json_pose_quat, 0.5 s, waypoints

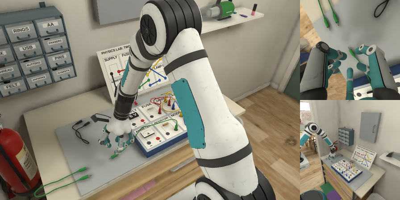R 543 67 83, -3 28 -96, 12 -95 -29, 36, tips 0 -26 133, 33 -11 146, 15 21 133, -15 21 133, -33 -11 146. Base. Camera -35 255 811, 66 -41 -63, -52 -85 1
{"arm": {"position": [0.543, 0.067, 0.083], "rotation": [0.144, -0.988, -0.060, 0.004], "gripper": 0.036, "thumb": [0.000, -0.026, 0.133], "index": [0.033, -0.011, 0.146], "middle": [0.015, 0.021, 0.133], "ring": [-0.015, 0.021, 0.133], "little": [-0.033, -0.011, 0.146]}, "base": [0.000, 0.000, 0.000]}

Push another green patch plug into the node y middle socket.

{"arm": {"position": [0.545, 0.066, 0.044], "rotation": [0.147, -0.987, -0.063, 0.008], "gripper": 0.035, "thumb": [0.000, -0.026, 0.132], "index": [0.034, -0.011, 0.147], "little": [-0.034, -0.011, 0.147]}}
